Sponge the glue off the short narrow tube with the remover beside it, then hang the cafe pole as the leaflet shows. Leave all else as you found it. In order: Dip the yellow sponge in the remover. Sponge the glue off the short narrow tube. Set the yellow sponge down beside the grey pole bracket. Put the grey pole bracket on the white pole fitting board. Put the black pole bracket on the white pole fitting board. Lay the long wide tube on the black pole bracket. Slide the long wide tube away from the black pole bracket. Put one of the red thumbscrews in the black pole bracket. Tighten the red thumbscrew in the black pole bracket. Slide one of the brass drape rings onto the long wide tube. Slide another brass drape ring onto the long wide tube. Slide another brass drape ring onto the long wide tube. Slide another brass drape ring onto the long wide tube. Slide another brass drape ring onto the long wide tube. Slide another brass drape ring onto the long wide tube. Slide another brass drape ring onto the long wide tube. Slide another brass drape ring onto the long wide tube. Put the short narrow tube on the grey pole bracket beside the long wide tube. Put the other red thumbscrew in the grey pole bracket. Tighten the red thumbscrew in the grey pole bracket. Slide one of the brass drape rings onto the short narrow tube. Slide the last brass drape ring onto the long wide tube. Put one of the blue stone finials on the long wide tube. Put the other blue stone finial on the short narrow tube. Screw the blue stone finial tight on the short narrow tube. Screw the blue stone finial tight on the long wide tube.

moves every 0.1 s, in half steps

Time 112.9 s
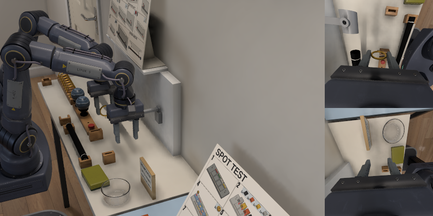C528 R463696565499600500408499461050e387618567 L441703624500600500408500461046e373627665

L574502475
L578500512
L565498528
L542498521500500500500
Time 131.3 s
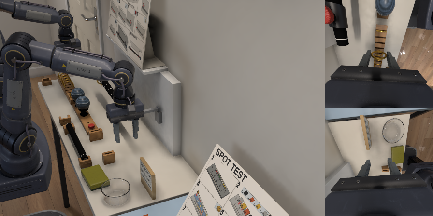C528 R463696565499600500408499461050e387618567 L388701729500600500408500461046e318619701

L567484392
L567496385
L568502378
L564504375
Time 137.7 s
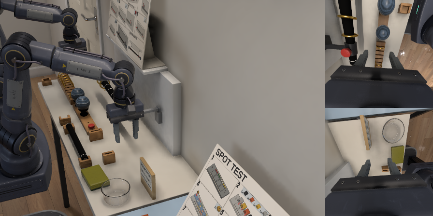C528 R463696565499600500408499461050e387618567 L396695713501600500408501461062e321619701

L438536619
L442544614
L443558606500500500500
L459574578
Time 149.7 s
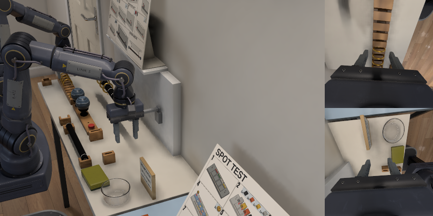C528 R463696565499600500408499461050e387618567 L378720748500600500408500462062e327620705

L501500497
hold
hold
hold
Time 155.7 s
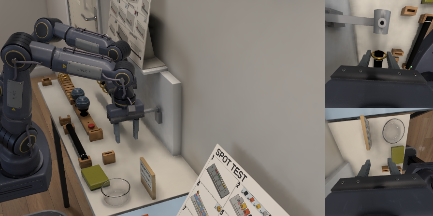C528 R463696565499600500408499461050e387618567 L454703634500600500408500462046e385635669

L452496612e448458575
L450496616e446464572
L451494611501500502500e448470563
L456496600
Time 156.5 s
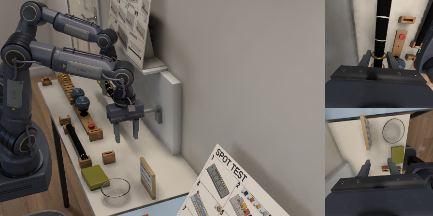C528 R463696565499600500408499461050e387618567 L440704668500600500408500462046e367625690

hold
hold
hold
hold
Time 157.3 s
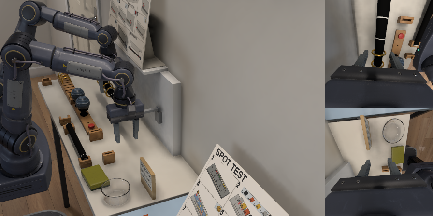C528 R463696565499600500408499461050e387618567 L440700668500600500408500462062e366624690

L473438503
L443452510
L412476522
L391490540
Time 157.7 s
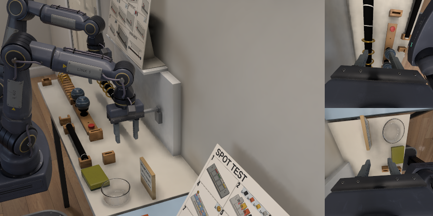C528 R463696565499600500408499461050e387618567 L426691671500600500408500462062e354620693

L389496557
L398504582
L417512601
L432518613501500502500
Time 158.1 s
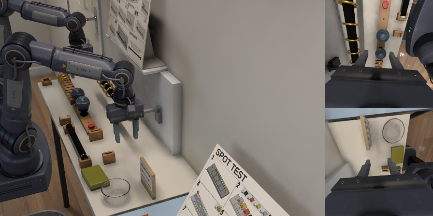C528 R463696565499600500408499461050e387618567 L406692689500600500408500462062e332618700

L439518618
L444518618
L444518618
L442518619
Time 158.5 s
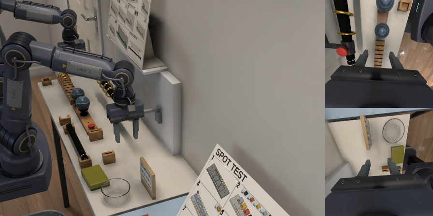C528 R463696565499600500408499461050e387618567 L394696714500600500408500462062e320619701

L443518620
L443518620
L442520619
L447532611
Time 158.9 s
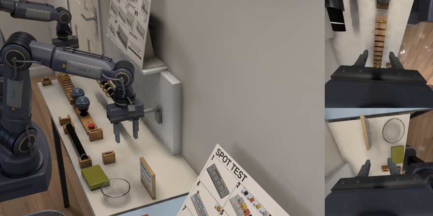C528 R463696565499600500408499461050e387618567 L382701739500600500408500462062e318619701

L452548601
L465568576
L476578548
L487568525
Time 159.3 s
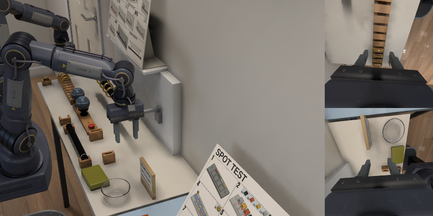C528 R463696565499600500408499461050e387618567 L375716754499600500408499462062e326620705

L495546510
L498522501
hold
hold
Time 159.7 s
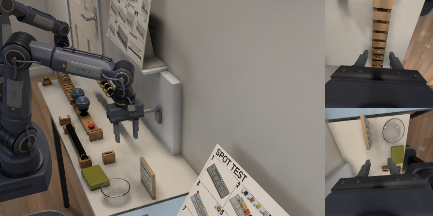C528 R463696565499600500408499461050e387618567 L375720755500600500408500462062e329620706

hold
hold
hold
hold
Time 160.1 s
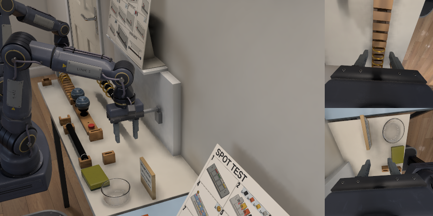C528 R463696565499600500408499461050e387618567 L375720755500600501408500462062e329620706

L501500497
hold
hold
hold
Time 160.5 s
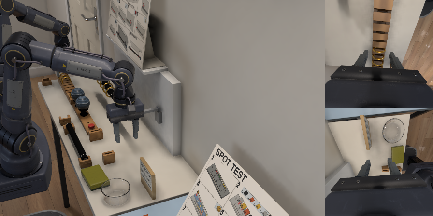C528 R463696565499600500408499461050e387618567 L376720754500600501408500462062e329620706

L497508499
L497520499499498498500
L497532499
L496540500500500500500
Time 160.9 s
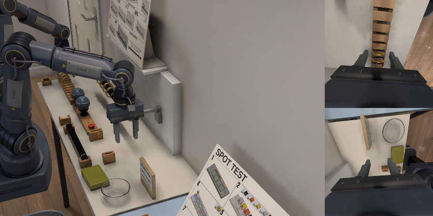C528 R463696565499600500408499461050e387618567 L375725754500600500408500461062e331621708

L496536500
L497524499500500500478
L497512499
hold
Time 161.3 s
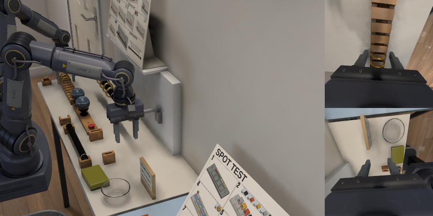C528 R463696565499600500408499461050e387618567 L375730755500600500408500461060e334622710

hold
hold
hold
L499496498
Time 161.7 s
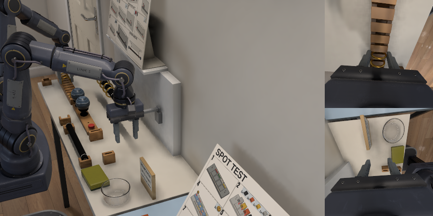C528 R463696565499600500408499461050e387618567 L375730755500600500408500461046e334622709

L499484498500500500493
L500464500500500500504
L500432500
L499404498
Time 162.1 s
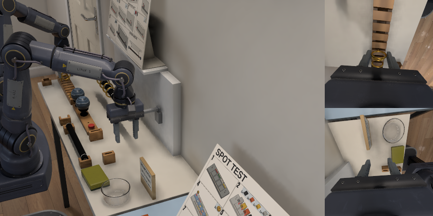C528 R463696565499600500408499461050e387618567 L375720755500600500408500461046e330621707

L503388489
L512392474
L529420444
L545454418
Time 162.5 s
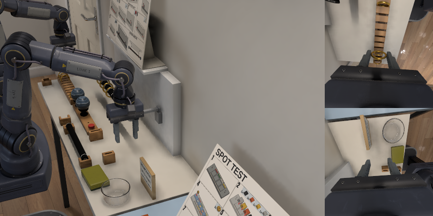C528 R463696565499600500408499461050e387618567 L380700746500600500408500461046e320619702

L556482397
L561494386
L563498385
L562500384
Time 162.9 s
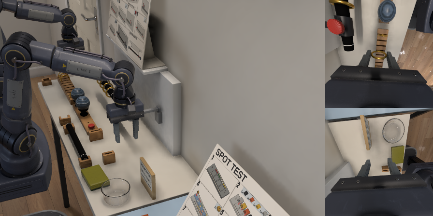C528 R463696565499600500408499461050e387618567 L393699722499600500408500461046e320619702

L562502384
L560502380
L556502382
L554502379
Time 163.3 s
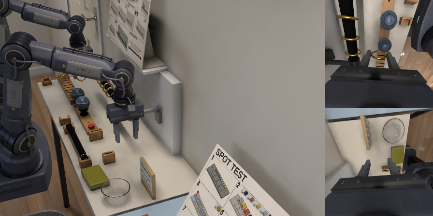C528 R463696565499600500408499461050e387618567 L406699697499600500408500461046e330618701

L553504380
L551506378
L551506381
L553504380
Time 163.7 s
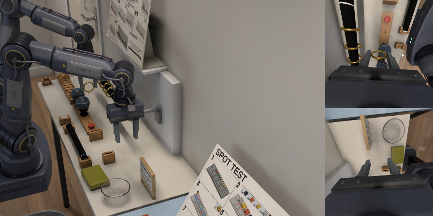C528 R463696565499600500408499461050e387618567 L418701671499600500408499461046e345618696

L551504378
L551506378
L550506379
L549504382
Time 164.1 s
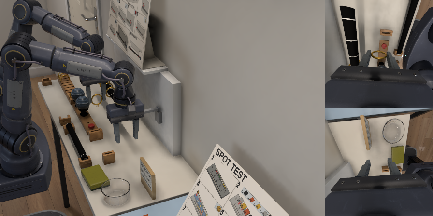C528 R463696565499600500408499461050e387618567 L428702648499600500408499461046e362621684

L551504381
L552504387
L557504413
L565504445
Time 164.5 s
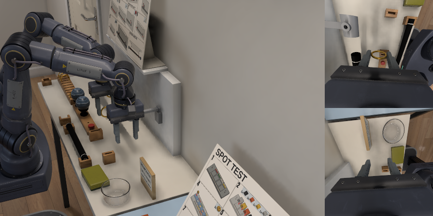C528 R463696565499600500408499461050e387618567 L442703623499600500408499461046e377629668

L573502488
L576500516
L559498527
L540498522
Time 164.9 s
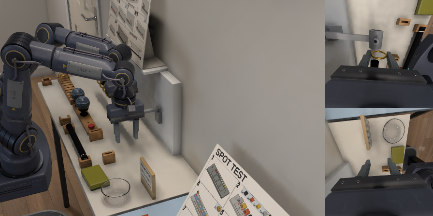C528 R463696565499600500408499461050e387618567 L456704625499600499408499461046e387638663

L519498512
hold
hold
hold
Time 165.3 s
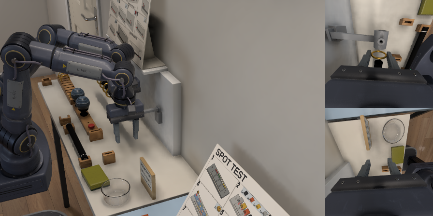C528 R463696565499600500408499461050e387618567 L458704626500600500408500461046e388640663

hold
hold
L494498501
hold
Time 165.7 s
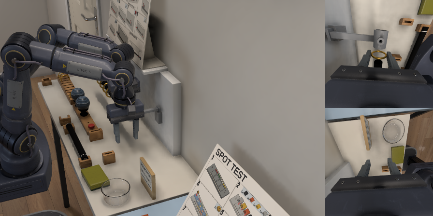C528 R463696565499600500408499461050e387618567 L457704626500600500408500461046e388640663

L497496502
hold
hold
L490500518
